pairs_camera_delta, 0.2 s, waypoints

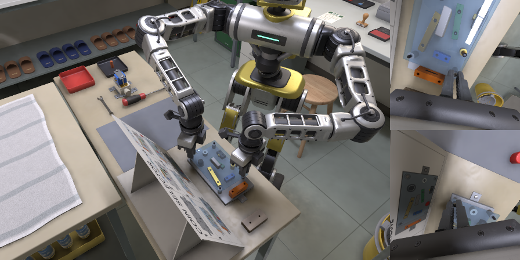R -12 77 970, 0 68 73, 36 -68 64, 8. L 157 130 919, 0 69 73, 70 -52 49, 8. Base. Camera 803, 0 -69 -73

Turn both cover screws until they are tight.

R: position x=+1 y=+0 z=-2 rotation rx=-0.3 ry=+15.3 rz=+16.2 grip=-8 | L: position x=+0 y=-1 z=+1 rotation rx=+0.0 ry=+15.2 rz=+16.1 grip=-7 | base forward=+0 left=+0 turn_left=+0.0
